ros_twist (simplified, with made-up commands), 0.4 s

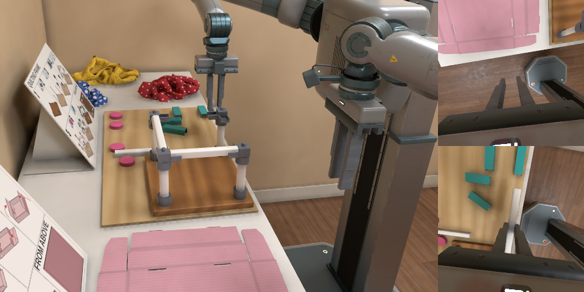R 414 -192 115, 1 0 -100, -100 1 -1, 19. L 313 449 221, 0 0 -100, -2 -100 0, 31. Base. Camera 714 1100 640, -21 -87 -45, -97 22 4

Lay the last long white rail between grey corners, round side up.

right_twist: {linear: {x: 0.005, y: 0.086, z: 0.192}, angular: {x: -0.01, y: -0.01, z: 0.00}}
right_gripper: {position: 0.000}
left_twist: {linear: {x: -0.001, y: -0.001, z: 0.001}, angular: {x: 0.00, y: 0.00, z: 0.00}}
left_gripper: {position: 0.031}
cmd_vel: {linear: {x: 0.000, y: 0.000}, angular: {z: 0.000}}
